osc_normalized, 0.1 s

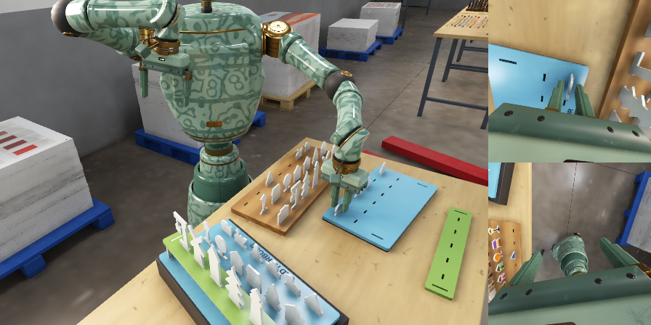R 438 -105 312, 2 -16 -99, -28 -95 15, 110. L 598 359 42, 0 0 -100, -72 -69 0, 22. Base. Camera 1323 88 627, -86 1 -52, 3 100 -3

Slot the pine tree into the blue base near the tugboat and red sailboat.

[0.000, 0.000, 0.000, 0.000, 0.000, 0.000, -1.00, -0.010, -0.002, 0.073, 0.000, 0.000, 0.000, 0.60, 0.000, 0.000, 0.000]
